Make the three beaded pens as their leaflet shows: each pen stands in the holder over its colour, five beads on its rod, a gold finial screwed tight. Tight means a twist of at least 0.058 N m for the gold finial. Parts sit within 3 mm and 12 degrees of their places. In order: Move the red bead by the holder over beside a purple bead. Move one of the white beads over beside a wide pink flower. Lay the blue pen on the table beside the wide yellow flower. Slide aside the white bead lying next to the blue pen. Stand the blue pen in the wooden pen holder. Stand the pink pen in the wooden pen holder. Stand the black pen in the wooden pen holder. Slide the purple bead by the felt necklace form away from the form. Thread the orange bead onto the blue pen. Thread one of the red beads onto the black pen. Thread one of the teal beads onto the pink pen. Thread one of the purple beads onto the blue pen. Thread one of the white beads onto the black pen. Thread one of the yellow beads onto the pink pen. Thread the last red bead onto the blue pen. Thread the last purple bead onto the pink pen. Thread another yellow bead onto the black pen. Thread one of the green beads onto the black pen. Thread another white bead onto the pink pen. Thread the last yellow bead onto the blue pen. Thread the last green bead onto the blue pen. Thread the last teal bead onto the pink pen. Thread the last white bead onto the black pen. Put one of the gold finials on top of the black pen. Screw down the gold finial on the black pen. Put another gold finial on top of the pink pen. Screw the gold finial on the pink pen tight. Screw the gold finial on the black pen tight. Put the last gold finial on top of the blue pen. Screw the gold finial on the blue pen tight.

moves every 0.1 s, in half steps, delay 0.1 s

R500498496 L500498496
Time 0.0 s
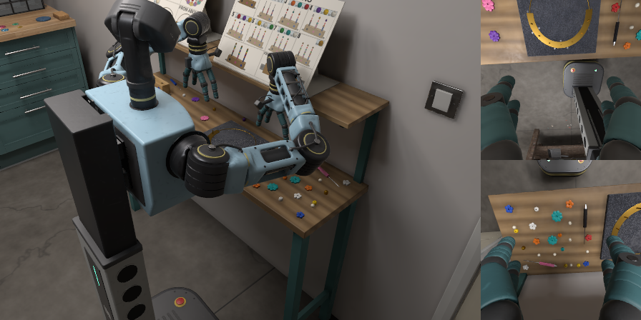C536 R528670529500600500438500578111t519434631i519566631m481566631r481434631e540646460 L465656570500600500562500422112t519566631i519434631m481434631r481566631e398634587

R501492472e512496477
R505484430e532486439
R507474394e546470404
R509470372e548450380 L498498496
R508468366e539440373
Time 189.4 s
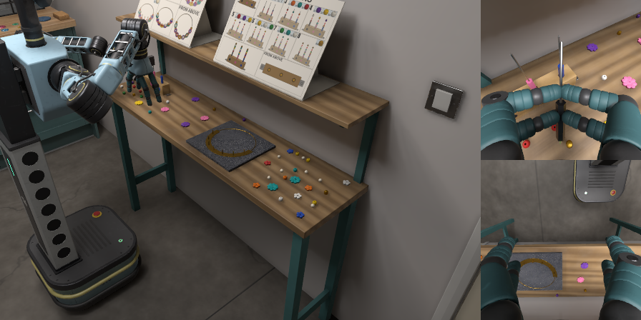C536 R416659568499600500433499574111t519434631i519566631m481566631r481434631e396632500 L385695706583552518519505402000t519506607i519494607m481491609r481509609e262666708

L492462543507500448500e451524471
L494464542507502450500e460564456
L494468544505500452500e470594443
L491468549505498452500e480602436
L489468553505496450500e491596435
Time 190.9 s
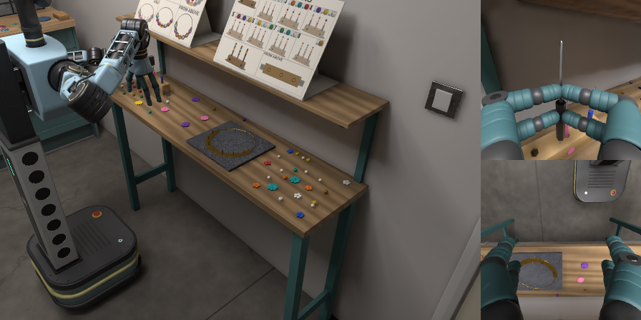C536 R416659568500600500433500574111t519434631i519566631m481566631r481434631e396632500 L383685724598500521521500402000t519506607i519494607m481491609r481509609e255685695

L498536554
L498534542e512488517
L497532528e509492511
L498530516e507498507
L497520508e504500502
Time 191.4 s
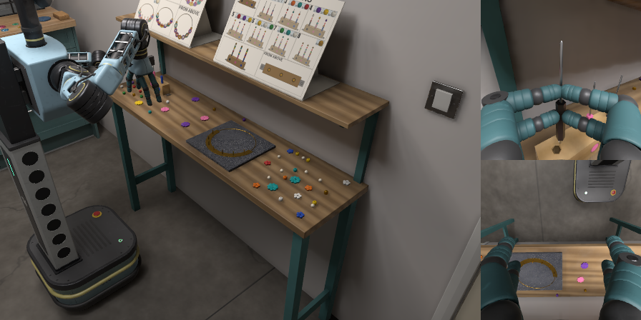C536 R416659568500600500433500574111t519434631i519566631m481566631r481434631e396632500 L383692734598500521521500402000t519506607i519494607m481491609r481509610e258683698

Le502502500
hold
L498500498
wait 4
L500502500
L500508500
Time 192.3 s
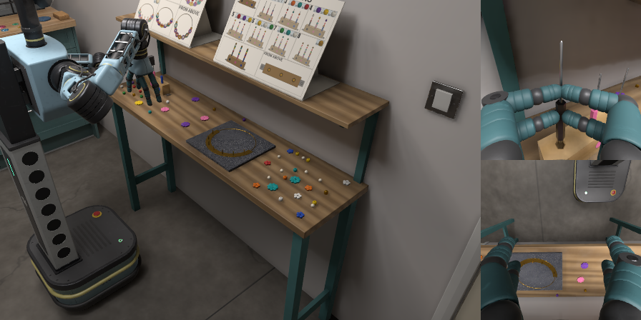C536 R416659568500600500433500574111t519434631i519566631m481566631r481434631e396632500 L383694735598500521521500402000t519506607i519494607m481491609r481509610e258683698

L500510500
L498512498e502500500
L498512498e502498502
L498512498e502498502
L498514500e502500502
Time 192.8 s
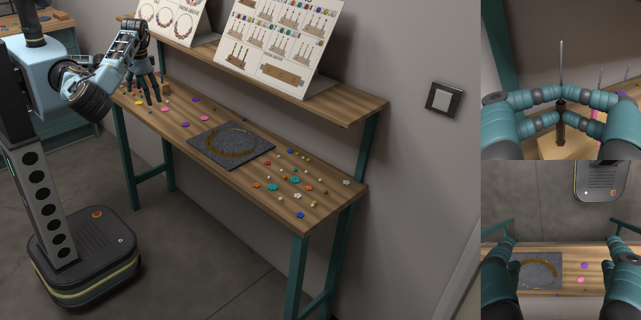C536 R416659568500600500433500574111t519434631i519566631m481566631r481434631e396632500 L383696735598500521521500402000t519506607i519494607m481491609r481509610e258683698

L498512500e502500500
L498512500e504500500
L498512498e504502500
L498514498e504504500
L500514498e504504498
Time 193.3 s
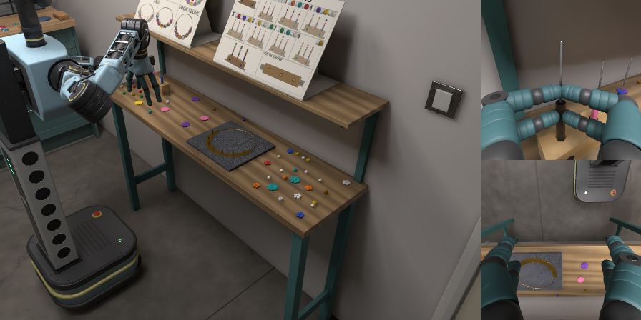C536 R416659568500600500433500574111t519434631i519566631m481566631r481434631e396632500 L383699735598500521521500402000t519506607i519494607m481491609r481509610e259684698

L500512500e504504498
L500512500e504504498
L498512498e502504498
L498512498e504504498
L498514500e504504498
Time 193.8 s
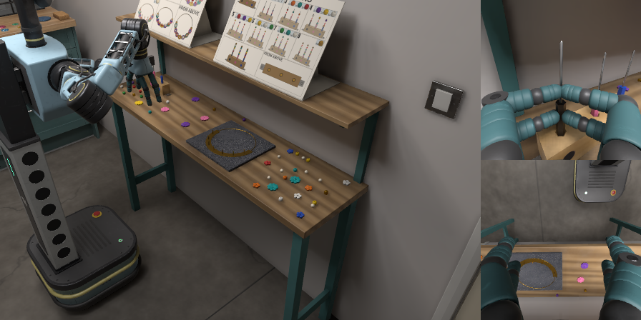C536 R416659568500600500433500574111t519434631i519566631m481566631r481434631e396632500 L384702735598500521521500402000t519506607i519494607m481491609r481509610e260684698

L498514500e504504500
L498512500e504504500
L500510498e504504500
L500508498e502502498
Le502502500
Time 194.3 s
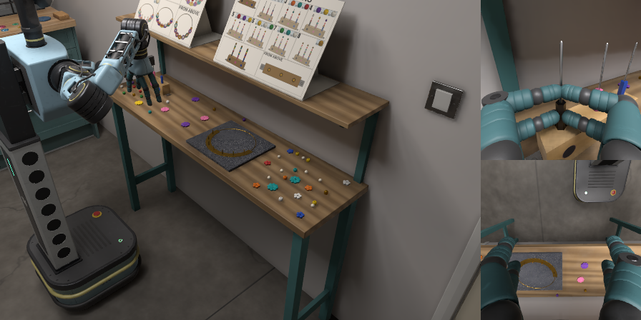C536 R416659568500600500433500574111t519434631i519566631m481566631r481434631e396632500 L384705735598500521521500402000t519506607i519494607m481491609r481509610e260685698

hold
hold
hold
hold
L498500500t500499499i500503497m500506495r500494495
Lt500504500i500497499m500500497r500500497
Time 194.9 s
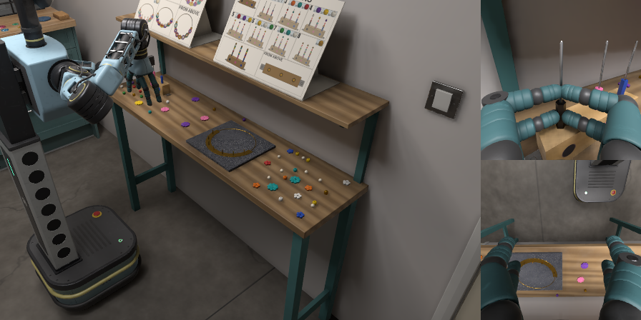C536 R416659568500600500433500574111t519434631i519566631m481566631r481434631e396633500 L384705734598500521521500402000t519506607i519494607m481491609r481509609e260685698

Lt500510501i500490501m500493499r500507499
L494500499t500511501i500488502m500491500r500509500
L473494493t500509501m500491501r500509501
L449488487t500505501i500494501
L436486479494498501500t500505500i500494500m500495500r500506500
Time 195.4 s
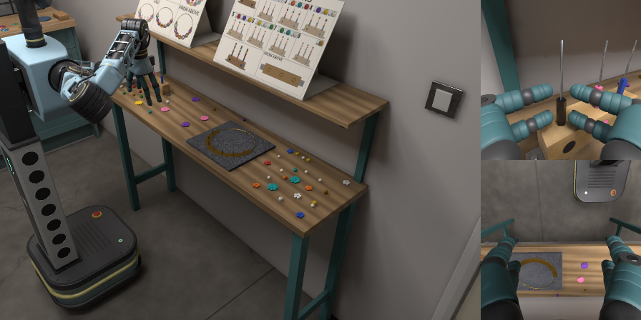C536 R416659568499600500433500574111t519434631i519566631m481566631r481434631e396633500 L380705734598500521521500402020t519518609i519482609m481482609r481518609e257684697

L437488471483496504500t500504500r500504500
L452494459465492508500i500497500
L467500448447488511500
L480502438432484513500m500499500e481586395
L484504436424480514500e508614366
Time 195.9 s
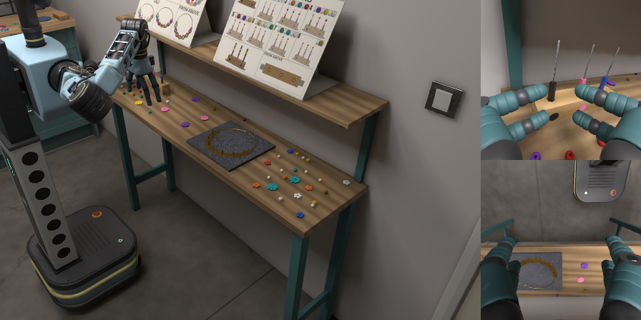C536 R416659568500600500433500574111t519434631i519566631m481566631r481434631e396633500 L372704727596510525526480406028t519522609i519478609m481479609r481522609e248684691

L486504436420474514500e537618355
L486506438418468514500e558604361
L488504438418462514500e573586377
L492502441418458512500
L494500441421454510500
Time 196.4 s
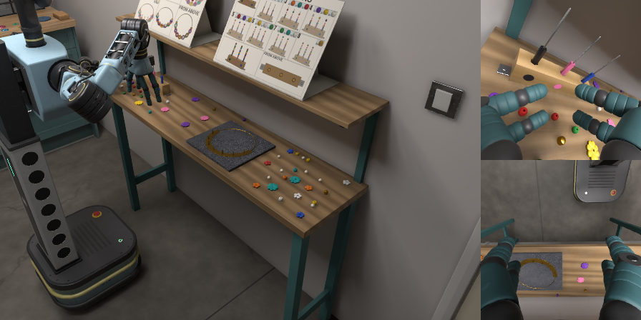C536 R416659568500600500433500574111t519434631i519566631m481566631r481434631e396632500 L369706714589535530546437437028t519522609i519478609m481478609r481522609e254705664

L498500443423452510500
L499498450431454509500
L501498456441458508500e542510504
L502496460449462507500e482480599
L502500460447456507500e452450672
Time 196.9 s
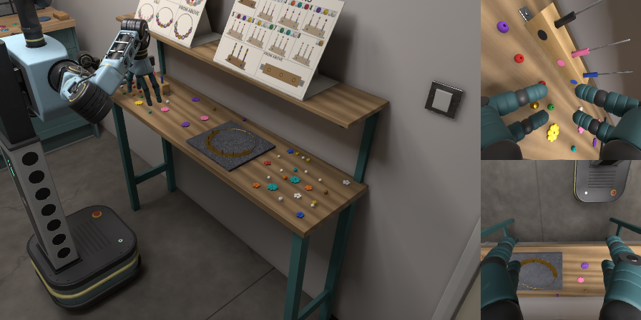C536 R417660568500600500433500574111t519434631i519566631m481566631r481434631e396632500 L368707703575557533562422492028t519522609i519478609m481478609r481522609e270714650

L498504458441448506500e477446670
L494506457435438507500e519458629
L497506455435434509500e554480578
L499504454437430510500e576496544
L499504454439428510500e586502525
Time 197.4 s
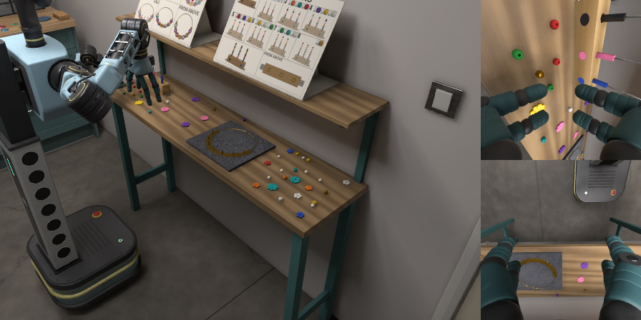C536 R416659568500600500433500574111t519434631i519566631m481566631r481434631e396632500 L368708694559574533557433548028t519522609i519478609m481478609r481522609e268706676

L499506456441426510500e584500521
L498506458443424510500e580494522
L498508458447422511500e574488524
L496508459449420511500e565476537
L494510459452418513500e551452568
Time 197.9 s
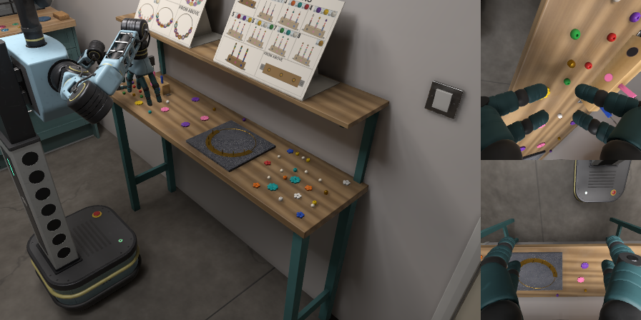C536 R416660568500600500433500574111t519434631i519566631m481566631r481434631e396632500 L367710684535590524515469594028t519522609i519478609m481478609r481522609e287705682

L492512461454414515500e541432587
L488514463458412518500e536424584
L484514462460412520500e531434566
L482514462462410520500e529446547
L482514460466412521500e527460531
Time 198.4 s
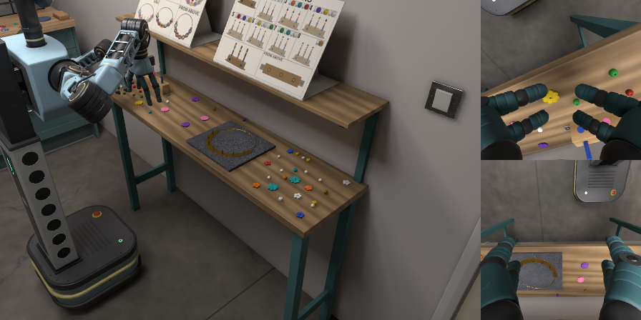C536 R416660568500600500433500574111t519434631i519566631m481566631r481434631e396632500 L365713676513598512458495590028t519522609i519478609m481478609r481522609e294693696

L487512471474432517500e518474518
L492506481
hold
hold
hold
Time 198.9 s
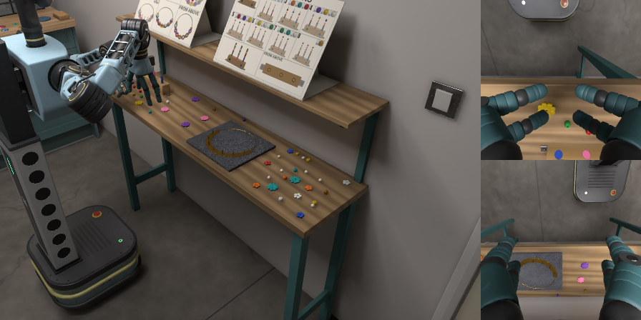C536 R416659568500600500433500574111t519434631i519566631m481566631r481434631e396632500 L363714672503600503433500574028t519522609i519478609m481478609r481522609e297689698

hold
B500499500
B501494500
L498500500 B502487500
B504480499
B505472499
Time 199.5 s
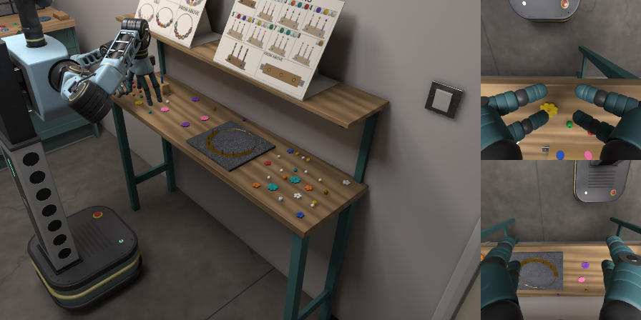C536 R418659567500600500433500574111t519434631i519566631m481566631r481434631e398632498 L364714670504600503433500574028t519522609i519478609m481478609r481522609e299689697

B506465499
B507458499
B508452499
B509447499
B510443498
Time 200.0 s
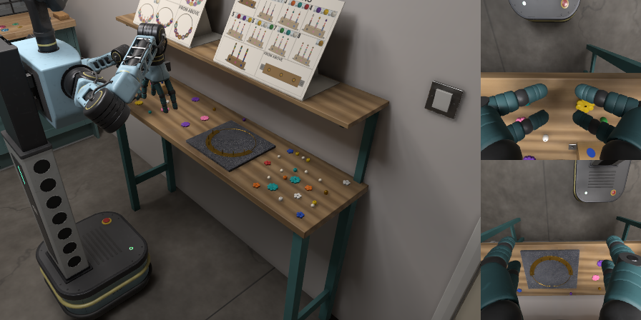C536 R434659554500600500433500575111t519434631i519566631m481566631r481434631e413632486 L381714658503600503433500575028t519522609i519478609m481478609r481522609e315689685

B510440498
B511437498
B511435498
B511433498
B511433498
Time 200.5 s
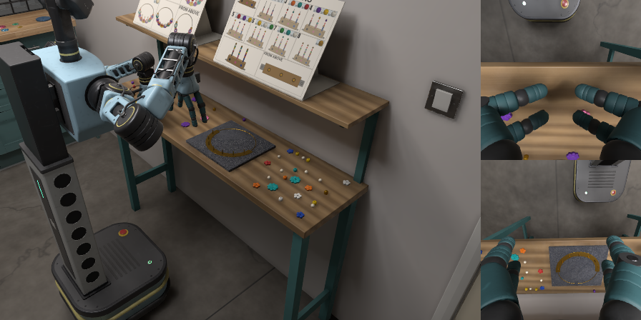C536 R463659530500600500434500575111t519434631i519566631m481566631r481434631e444632460 L410715634503600503434500575028t519522609i519478609m481478609r481522609e348689660

B511435498
B511437498
B510439498
B510443499
B509447499
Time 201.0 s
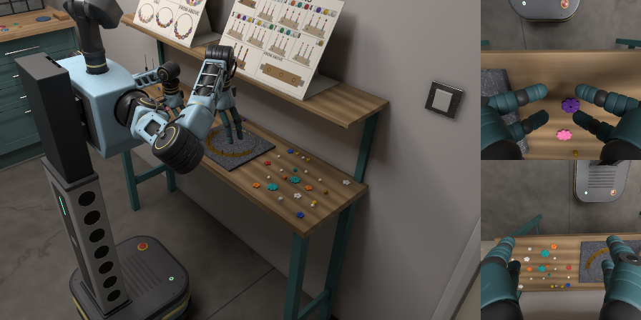C536 R487660509499600500434500576111t519434631i519566631m481566631r481434631e465632442 L436714614503600503435500576028t519522609i519478609m481478609r481522609e370689642

B508452499
B507458499
B506465499
B505472499
B504479499
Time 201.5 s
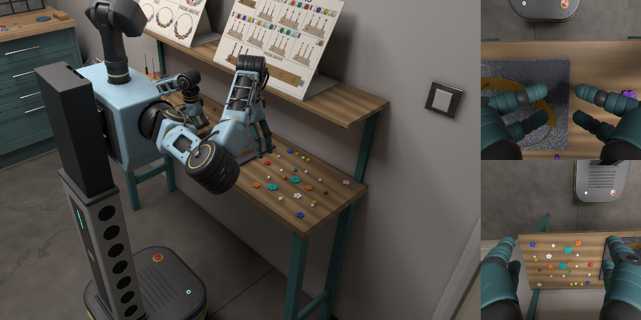C536 R506660493499600500435499576111t519434631i519566631m481566631r481434631e484632426 L455714598503600503435500576028t519522609i519478609m481478609r481522609e389689627

B502487499
B501494500
hold
hold
hold
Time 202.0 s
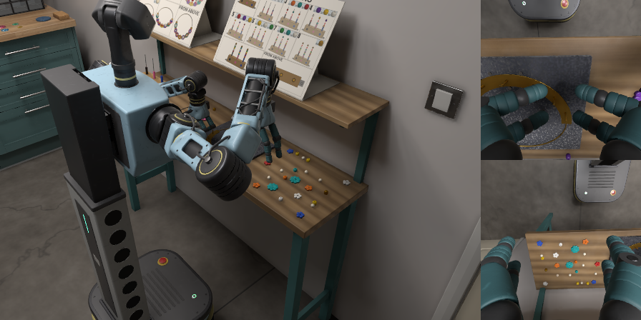C536 R511659489500600500435500576111t519434631i519566631m481566631r481434631e489632422 L460714594503600503435500576028t519522609i519478609m481478609r481522609e394689623

hold
hold
hold
hold
L531498533514500483500e496472524
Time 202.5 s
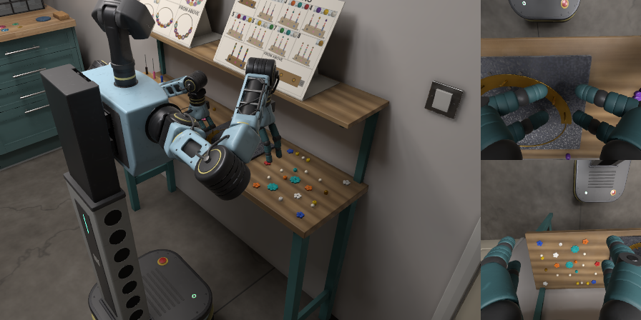C536 R511660489499600500435499576111t519434631i519566631m481566631r481434631e489632422 L460714594503600503435500576028t519522609i519478609m481478609r481522609e395689622

L564498567528498467500e493462529
L589496594539498454500
L596496602544498448500
L596494606548498447500
L596494604548500447500
